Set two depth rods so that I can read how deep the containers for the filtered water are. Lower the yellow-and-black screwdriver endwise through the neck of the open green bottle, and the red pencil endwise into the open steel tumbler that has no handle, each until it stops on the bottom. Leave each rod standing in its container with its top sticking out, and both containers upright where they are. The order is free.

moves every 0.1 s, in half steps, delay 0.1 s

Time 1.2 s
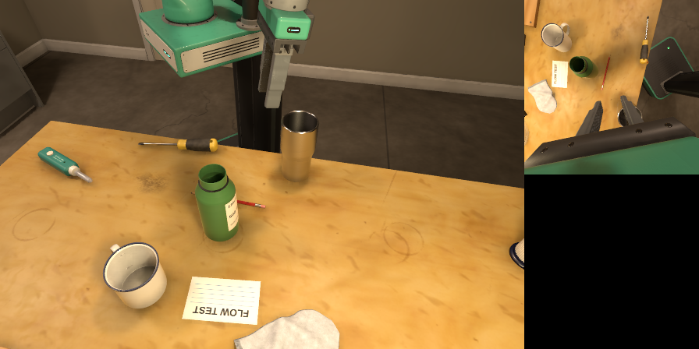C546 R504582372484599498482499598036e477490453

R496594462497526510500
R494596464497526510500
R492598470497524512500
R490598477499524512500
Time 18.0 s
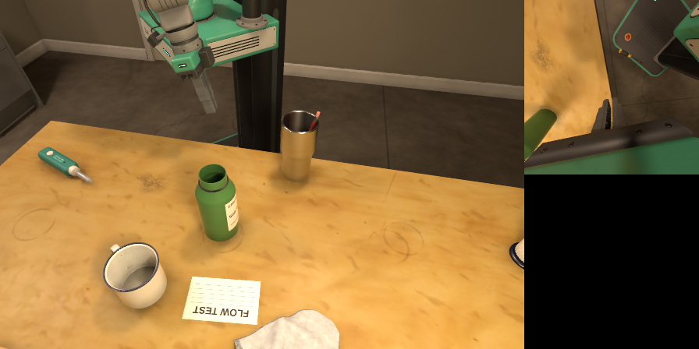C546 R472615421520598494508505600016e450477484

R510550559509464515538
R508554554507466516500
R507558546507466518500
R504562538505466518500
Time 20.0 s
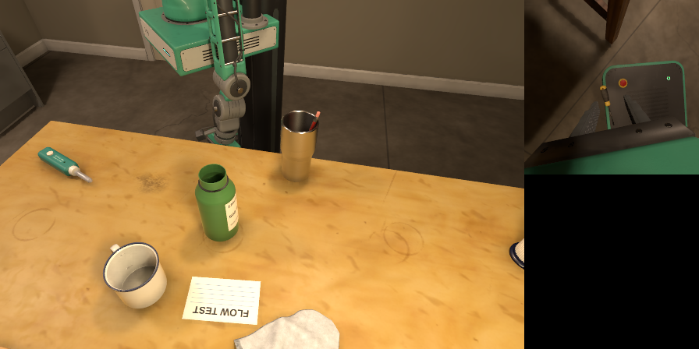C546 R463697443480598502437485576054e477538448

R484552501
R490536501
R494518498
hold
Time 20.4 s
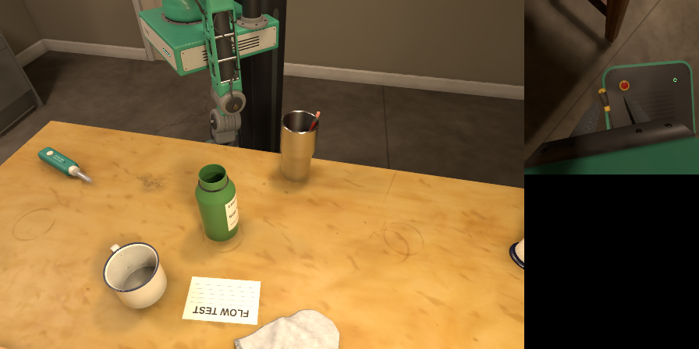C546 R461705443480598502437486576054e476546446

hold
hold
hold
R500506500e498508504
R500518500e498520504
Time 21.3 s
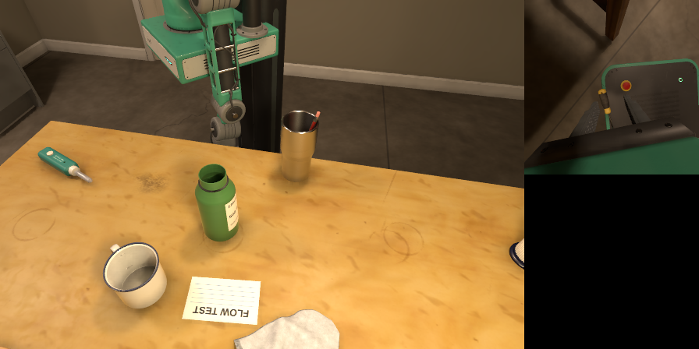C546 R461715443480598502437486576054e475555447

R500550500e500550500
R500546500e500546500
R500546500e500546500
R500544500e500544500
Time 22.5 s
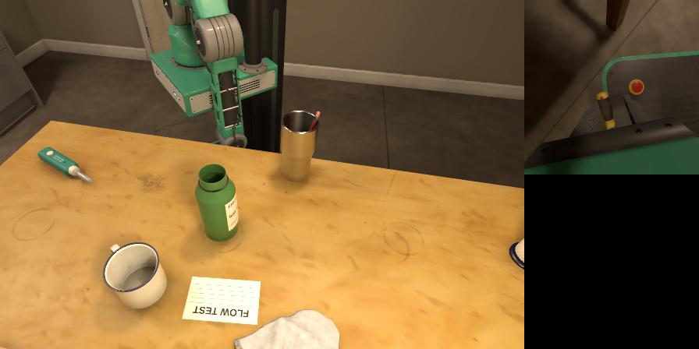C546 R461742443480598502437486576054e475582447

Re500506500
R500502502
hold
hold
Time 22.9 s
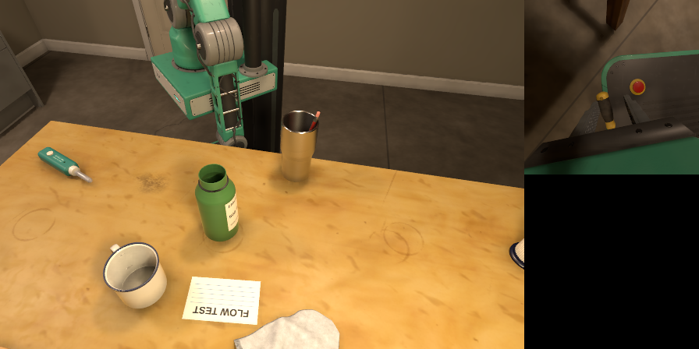C546 R461743443480598502437486576054e475583447

hold
R508510495500498496500
R516522493497498492500
R517534491495496490500
R514540493495496488500
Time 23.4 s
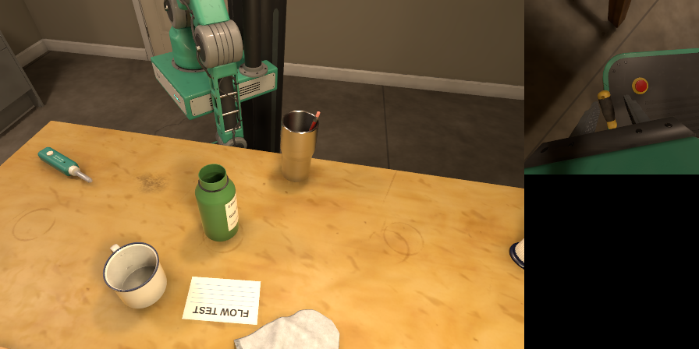C546 R463746442484599501436489576054e474587447

R508544495497496490500
R504544500497498492500
R502536500
R500526500
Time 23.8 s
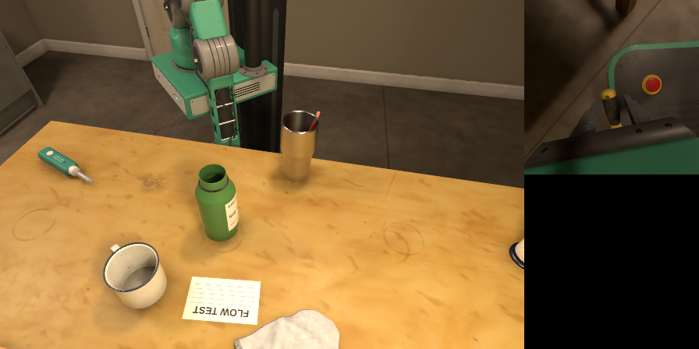C546 R465755442490599498433494574054e472595447

R500518500
R500512502
hold
hold
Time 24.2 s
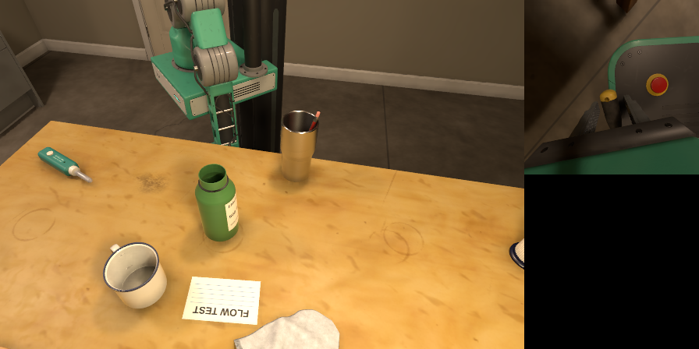C546 R465759441490599498433495574054e472598447

R500500500500500500460
R500500500500500500460
R500500500500500500460
R500500500500500500460
R500500500500500500460
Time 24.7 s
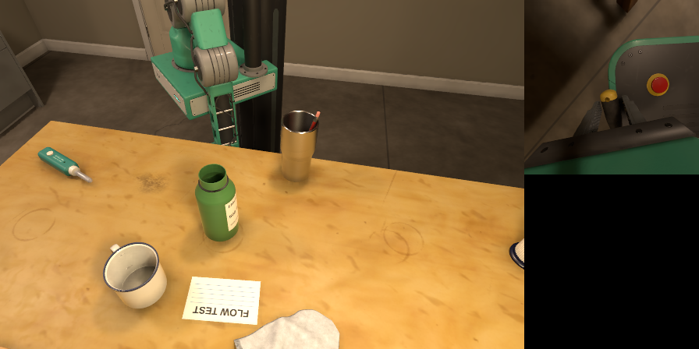C546 R465759441490599498433495574037e472598447

hold
hold
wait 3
R500486500
R502470500502498502500
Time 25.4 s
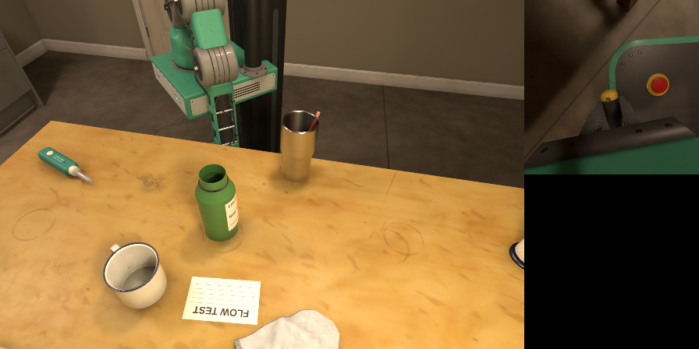C546 R465758441490599498433495574032e472597447

R506450500
R508434499504498502500
R510418499504498504500
R510406499504498504500
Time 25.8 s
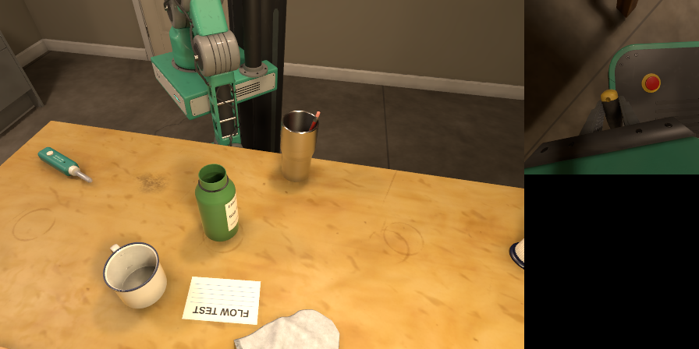C546 R466747441489599499432493573032e474584446

R512400499504498504500
R512400497506498504500
R512400497
R510400497504500502500
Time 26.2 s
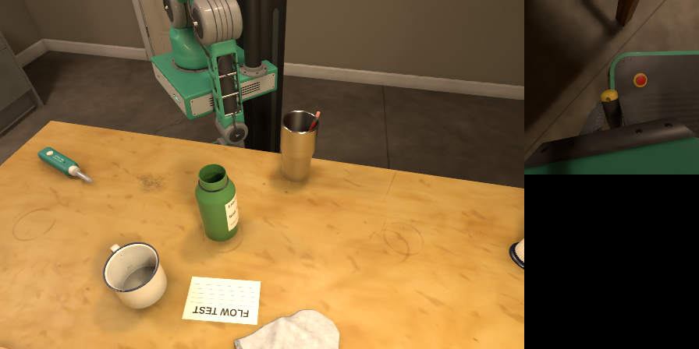C546 R468726441487599501431490572032e475563449

R512400497504500502500
R512400497504498502500
R512400495504498502500
R510400497
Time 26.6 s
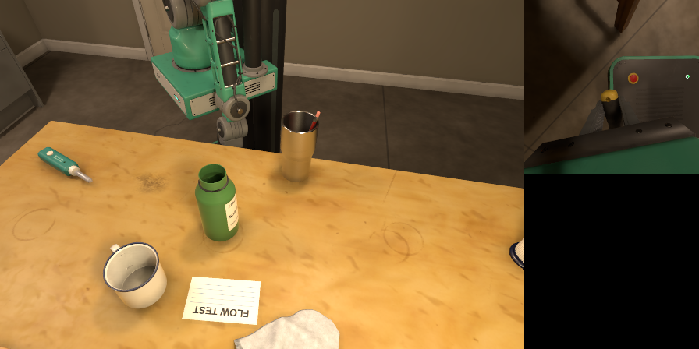C546 R470704440486599503431488571032e473543456

R510400495502498500500e470424560
R510398495
R510398495500498500500
R510400493498496500500
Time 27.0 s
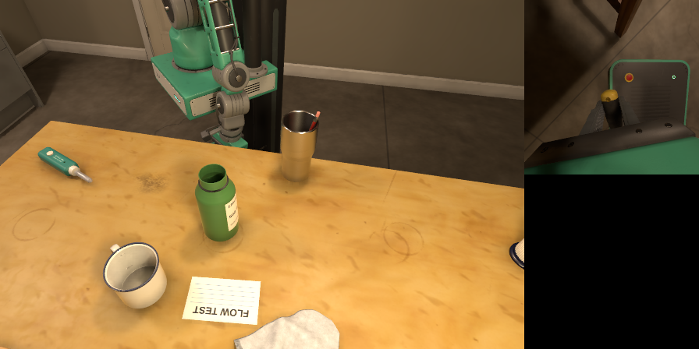C546 R472683439486599503430488570032e466527470

R507400491496496500500
R507398489496494498500
R507400487494494498500
R505400484492492499500e452468585
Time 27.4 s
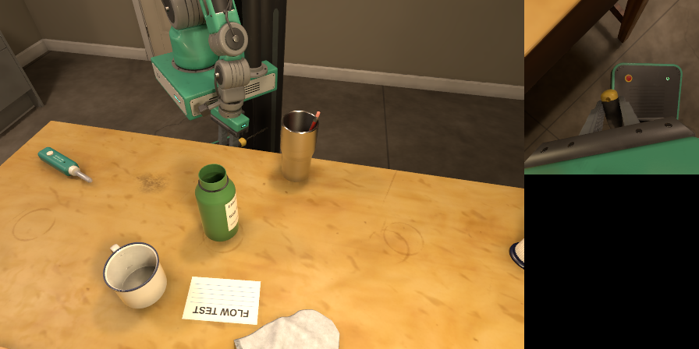C546 R474662438488599498427492568032e457515485

R505398480488490499500
R504398476486486499500
R504400470484484501500
R504400464482482501500
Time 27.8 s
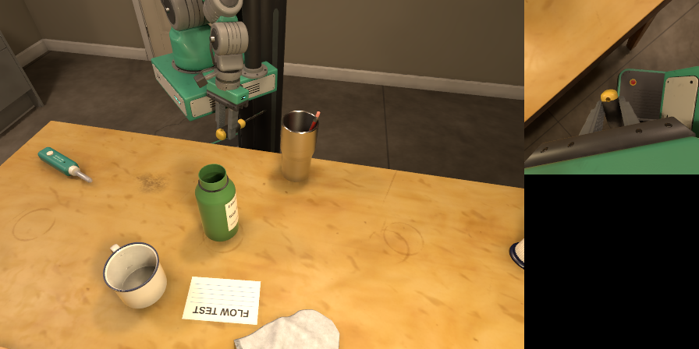C546 R475641433490599487421500561032e446511503

R503402458478480501500
R501404454476478502500
R503406448474478502500
R502408444472478502500
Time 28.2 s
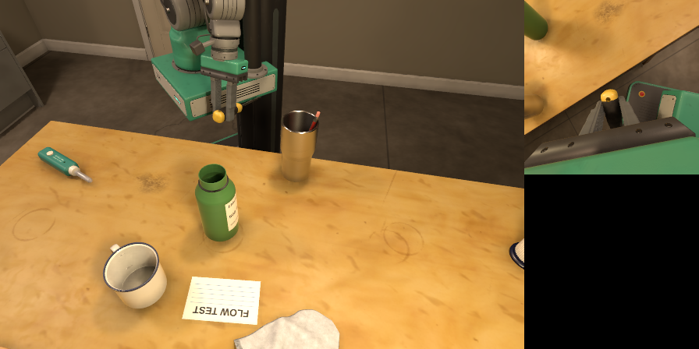C546 R476621424493595470413508548032e437511514

R502412440470476502500
R502410438468476502500
R502410436468478502500
R504414434468480504500
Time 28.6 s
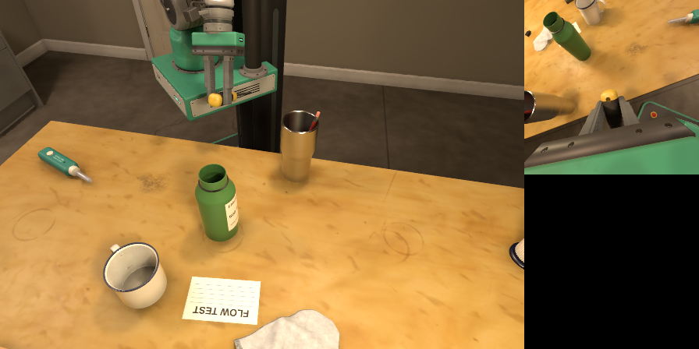C546 R476602411499586449406516529032e433512521

R504414432466482504500
R504412432466482504500
R504414432466482504500
R503416430464484506500
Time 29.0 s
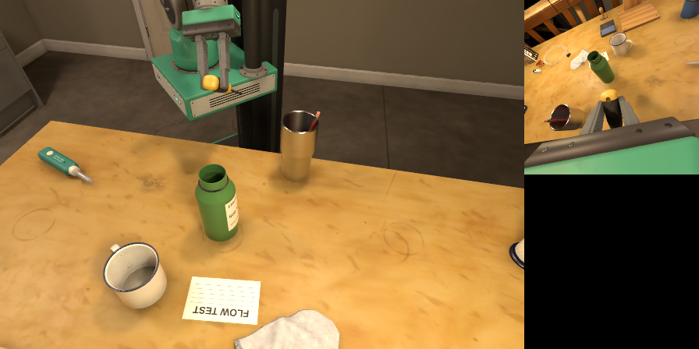C546 R477584397504572431402518512032e434513524

R503418426462486506500
R503420426462486504500
R505422424462486504500
R507426421462488504500
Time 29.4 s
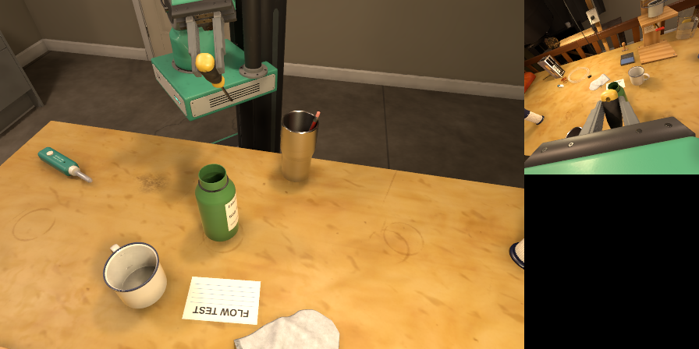C546 R478566381510552415401514497032e438512523

R508432415464488504500
R508440411464486504500
R508448409462486504500
R506458407462488504500
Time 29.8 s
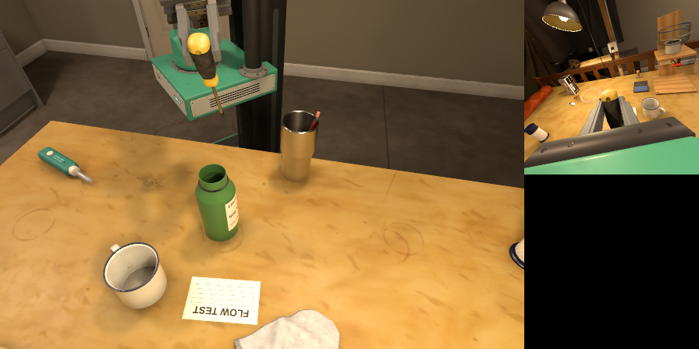C546 R479552363517530406401508485032e445509512

R506470415466490502500
R507484427470490502500
R507494447478492501500
R503500462484496499500
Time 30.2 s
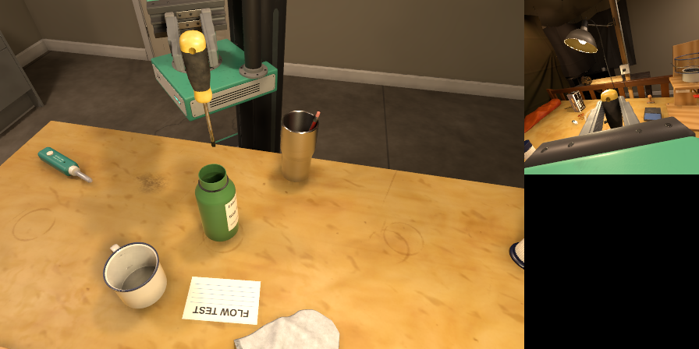C546 R481547346523508403403501477032e449509497

R503500480492498499500
R502500494
hold
hold
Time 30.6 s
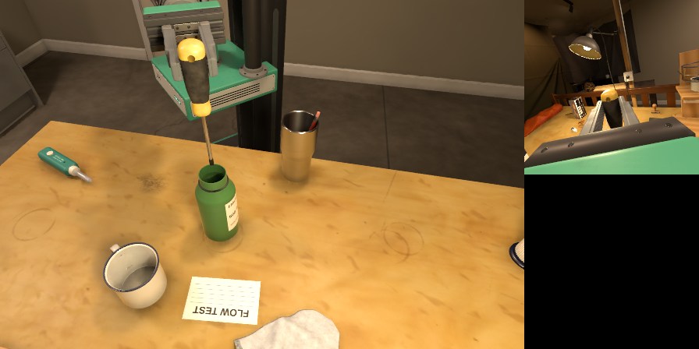C546 R481547343524503403403500476032e449510494

R500520500498500500500
R500540502
R498562502
R498574504
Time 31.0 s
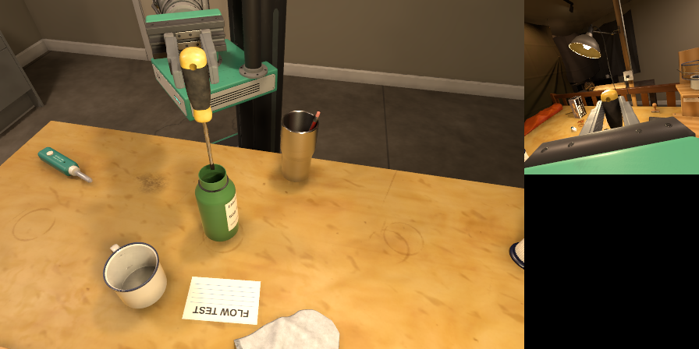C546 R481552343524502403403500476032e450511491

R498582504
R500584504
R498584506
R498582506
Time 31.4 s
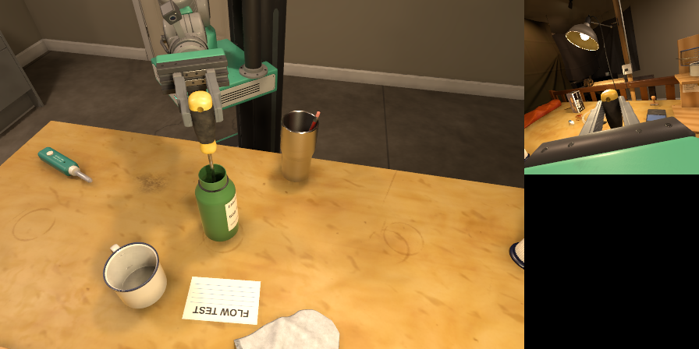C546 R481569344524502403403500476032e451514483

R498572504
R498560502
R498548502
R498540502
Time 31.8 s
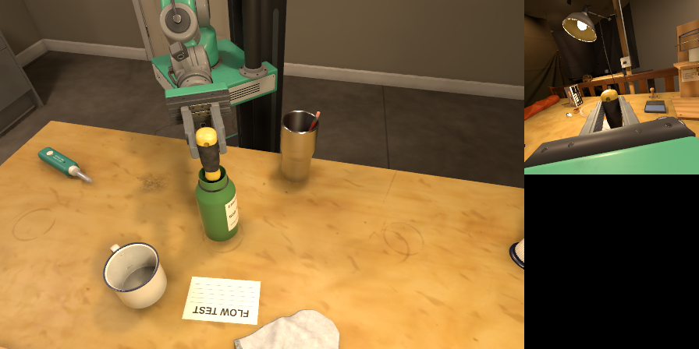C546 R481584344524502403403500476032e452518475

R500530502
R500518502
R500510502
hold
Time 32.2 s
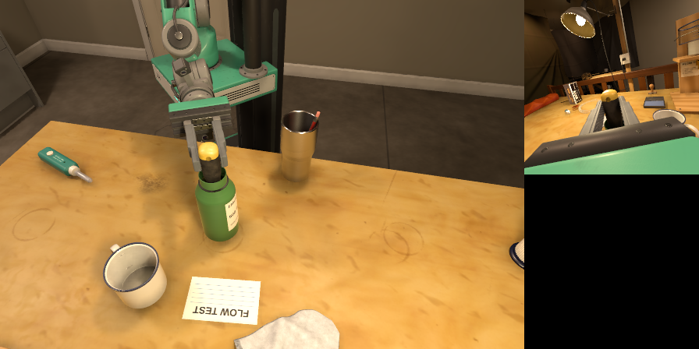C546 R481590345524502403403500476032e452520473

hold
hold
R500502500
R500504500
R500508500
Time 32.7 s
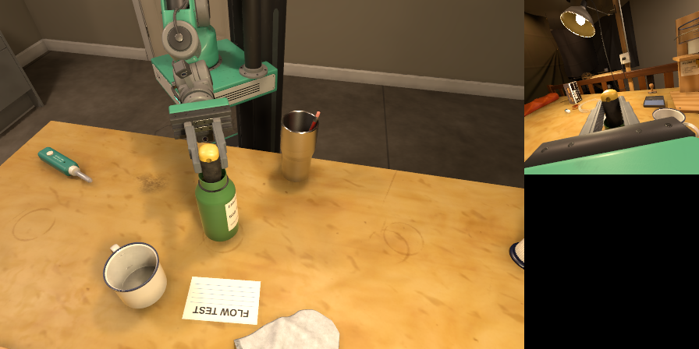C546 R481590345524502403403500476032e452520472

R500508500
R500510500
R500508502
R500500500
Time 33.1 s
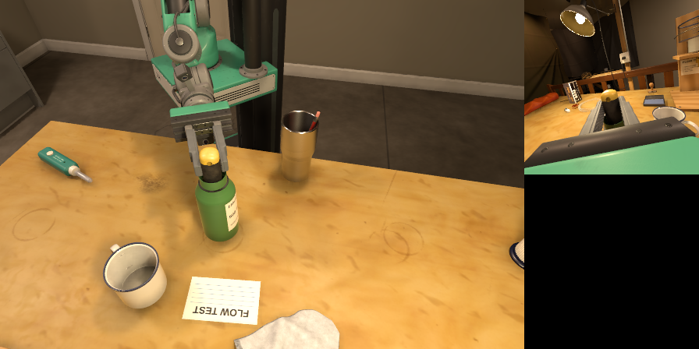C546 R481592345524502403403500476032e452521471

R500500500
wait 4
R500500500500500500526
hold
hold
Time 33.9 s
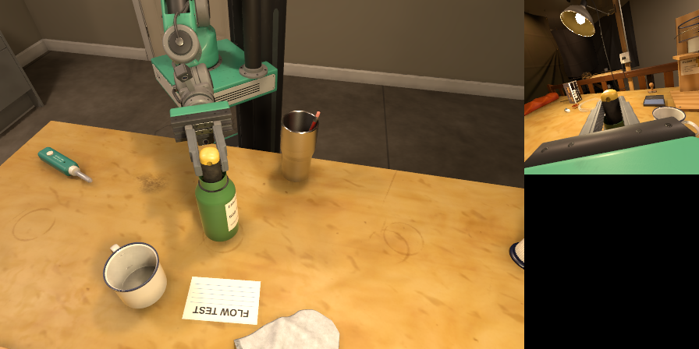C546 R481592345524502403403500476032e452521471

hold
hold
hold
R498500502
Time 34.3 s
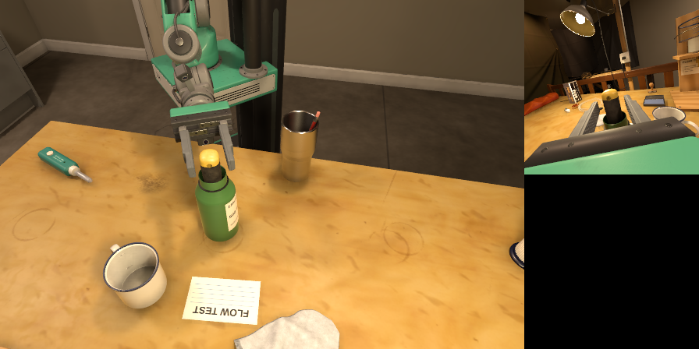C546 R481592345524502403403500476058e452521471

R495496514
R492490533
R487478553
R484466567
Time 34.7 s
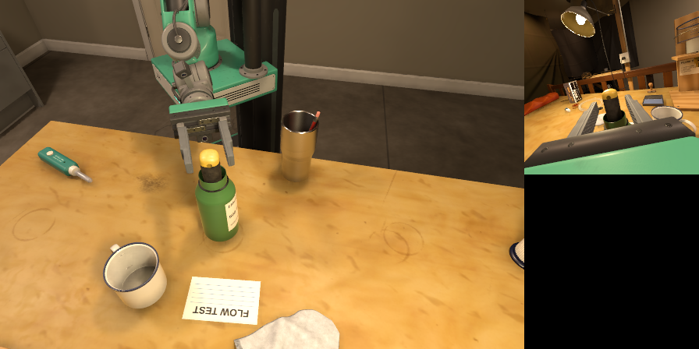C546 R480590350524502403403500476058e451518477

R484456565
R487452551
R492458531
R497462516
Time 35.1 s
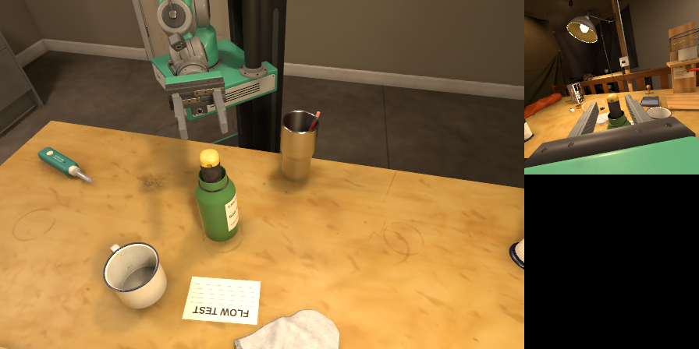C546 R476582362524502403403500476058e449513493

R498478506
R500490502
hold
hold
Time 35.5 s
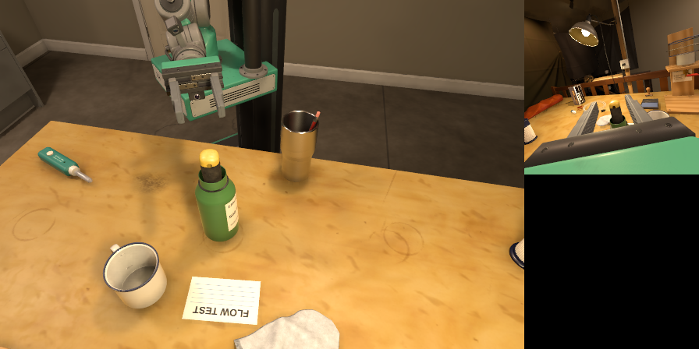C546 R476578363524502403403500476058e449513496

hold
hold
hold
hold
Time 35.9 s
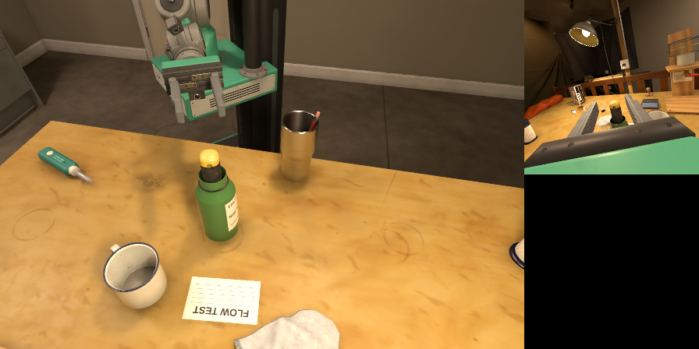C546 R476577363524502403403500476058e449513496

hold
hold
hold
hold
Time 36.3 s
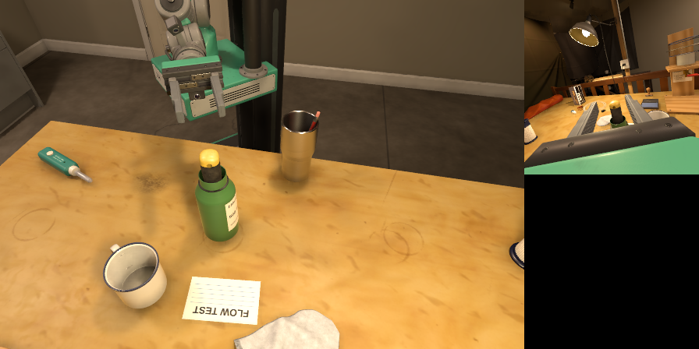C546 R476577363524502403403500476058e449513496

hold
hold
hold
hold
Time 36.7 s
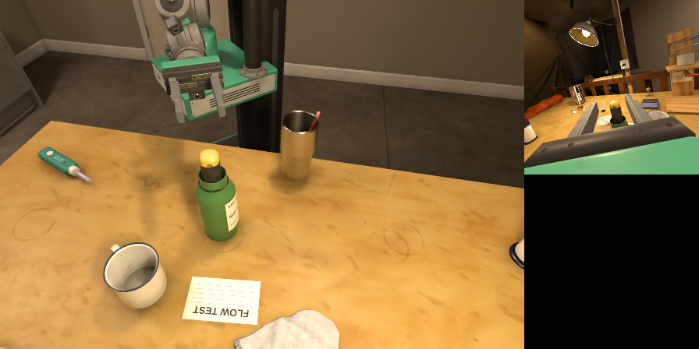C546 R476577363524502403403500476058e449513496

hold
hold
hold
hold
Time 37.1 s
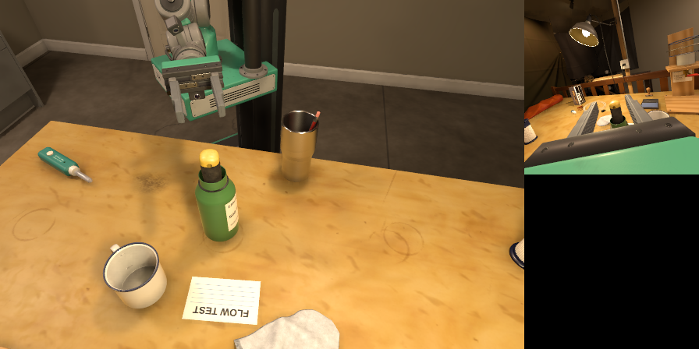C546 R476577363524502403403500476058e449513496

done
